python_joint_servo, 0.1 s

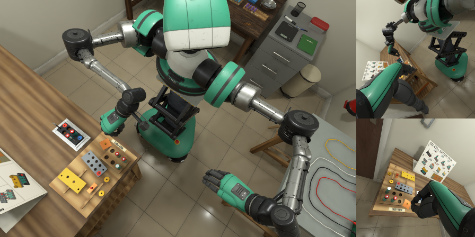R joints 103 27 -83 114 -117 106 -80, 459 -25 1063, 0 0 -100, 94 -34 0, 0, tips 14 39 123, 19 49 125, 6 43 68, -10 41 61, -21 40 55. L joints -11 112 29 80 147 -106 -90, 387 410 1176, 1 -1 -100, 18 98 0, 96, tips 15 12 123, 21 -106 124, 4 -106 125, -13 -107 122, -28 -104 102. Torso joints 260. Base. Camera 558 236 1798, -39 -13 -91, -60 79 14
right.servo_j([1.804, 0.474, -1.455, 1.988, -2.040, 1.843, -1.389])
right.gripper.move(0.000)
right.move_thumb(0.014, 0.039, 0.123)
right.move_index(0.019, 0.049, 0.125)
right.move_middle(0.006, 0.043, 0.068)
right.move_ring(-0.010, 0.041, 0.061)
right.move_little(-0.021, 0.040, 0.055)
left.servo_j([-0.186, 1.947, 0.499, 1.400, 2.573, -1.849, -1.569])
left.gripper.move(0.096)
left.move_thumb(0.015, 0.012, 0.123)
left.move_index(0.021, -0.106, 0.124)
left.move_middle(0.004, -0.106, 0.125)
left.move_ring(-0.013, -0.107, 0.122)
left.move_little(-0.028, -0.104, 0.102)
torso.move(0.260)
base.move(0.000, 0.000, 0.000)

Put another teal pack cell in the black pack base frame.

right.servo_j([1.805, 0.473, -1.455, 1.990, -2.040, 1.845, -1.387])
right.move_thumb(0.015, 0.043, 0.122)
right.move_index(0.018, 0.051, 0.125)
right.move_ring(-0.010, 0.042, 0.061)
left.servo_j([-0.182, 1.943, 0.499, 1.402, 2.571, -1.850, -1.568])
base.move(0.028, 0.002, -0.002)
